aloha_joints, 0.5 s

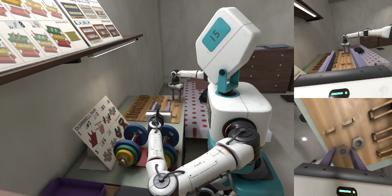R joints 95 85 -98 62 -89 88 -81, 366 -683 23, 0 0 -100, 85 -53 0, 60. L joints 79 40 -84 117 -20 13 -78, 388 -122 258, 1 -100 0, -100 -1 0, 64. Torso joints 268. Base. Camera 220 764 695, 26 -88 -40, -97 -24 -10
[1.383, 0.690, -1.472, 2.039, -0.343, 0.228, -1.362, 0.50, 1.653, 1.483, -1.703, 1.089, -1.545, 1.528, -1.410, 0.47, 0.268, 0.000, 0.000, 0.000]

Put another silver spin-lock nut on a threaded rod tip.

[1.383, 0.690, -1.472, 2.039, -0.343, 0.228, -1.362, 0.50, 1.653, 1.487, -1.702, 1.092, -1.544, 1.526, -1.410, 0.24, 0.268, 0.000, 0.000, 0.000]
